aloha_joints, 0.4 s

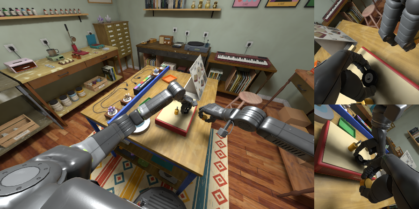R joints 75 47 -84 108 58 -38 11, 502 -87 127, 32 9 -94, 53 81 26, 18, tips 14 31 124, 23 60 124, 5 67 125, -10 43 56, -22 41 51. L joints 54 11 -44 79 36 -76 13, 569 20 87, 1 -1 -100, -87 50 -1, 37, tips 15 -21 124, 24 -73 125, 6 -73 125, -10 -42 56, -22 -42 51. Torso joints 329. Base. Camera 58 27 578, 69 25 -68, 34 -94 0
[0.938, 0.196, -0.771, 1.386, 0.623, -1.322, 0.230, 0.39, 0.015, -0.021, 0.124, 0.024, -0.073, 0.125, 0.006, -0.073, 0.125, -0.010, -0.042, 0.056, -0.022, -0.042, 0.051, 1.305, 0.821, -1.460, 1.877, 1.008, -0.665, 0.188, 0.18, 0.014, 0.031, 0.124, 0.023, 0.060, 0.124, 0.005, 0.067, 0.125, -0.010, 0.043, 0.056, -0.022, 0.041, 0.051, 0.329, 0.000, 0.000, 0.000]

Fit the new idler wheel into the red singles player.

[0.929, 0.196, -0.774, 1.377, 0.619, -1.306, 0.226, 0.23, 0.015, -0.033, 0.122, 0.023, -0.066, 0.124, 0.006, -0.066, 0.124, -0.011, -0.042, 0.056, -0.021, -0.041, 0.051, 1.305, 0.820, -1.460, 1.876, 1.009, -0.665, 0.187, 0.03, 0.013, 0.041, 0.121, 0.023, 0.058, 0.123, 0.005, 0.058, 0.122, -0.010, 0.044, 0.055, -0.021, 0.041, 0.051, 0.329, 0.000, 0.000, 0.000]
